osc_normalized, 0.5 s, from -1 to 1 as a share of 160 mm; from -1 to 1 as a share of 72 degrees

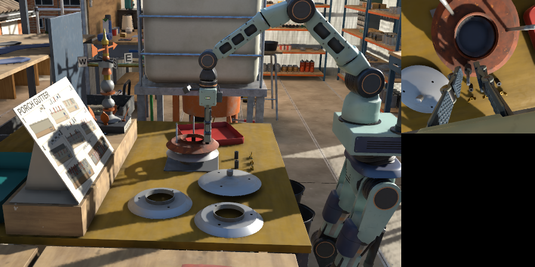R 586 19 1003, 0 0 -100, -1 -100 0, 29. Base. Camera 556 1664 1548, 3 -95 -31, -100 -4 1

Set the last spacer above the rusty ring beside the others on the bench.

[0.000, 0.000, -0.003, 0.007, 0.001, 0.000, 0.93, 0.000, 0.000, 0.000]
